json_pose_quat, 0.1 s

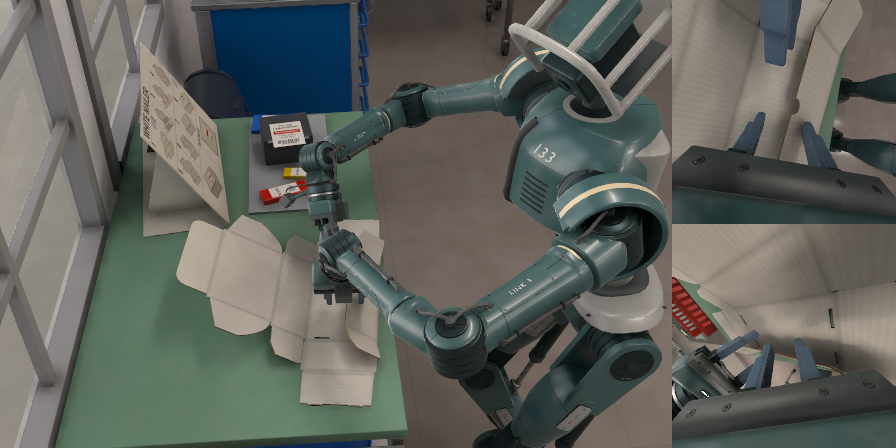R 485 -48 912, -9 62 -78, -21 -78 -59, 29. L 466 44 893, -3 -38 -92, -100 5 2, 51. Base. Camera 500 1214 2044, -1 -77 -64, -100 5 -3
{"right": {"position": [0.485, -0.048, 0.912], "rotation": [0.323, -0.940, 0.083, 0.076], "gripper": 0.029}, "left": {"position": [0.466, 0.044, 0.893], "rotation": [0.148, 0.677, -0.709, 0.129], "gripper": 0.051}, "base": [0.000, 0.000, 0.000]}

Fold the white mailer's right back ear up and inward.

{"right": {"position": [0.495, -0.081, 0.928], "rotation": [0.333, -0.933, 0.121, 0.068], "gripper": 0.038}, "left": {"position": [0.468, 0.045, 0.878], "rotation": [0.136, 0.678, -0.710, 0.133], "gripper": 0.050}}
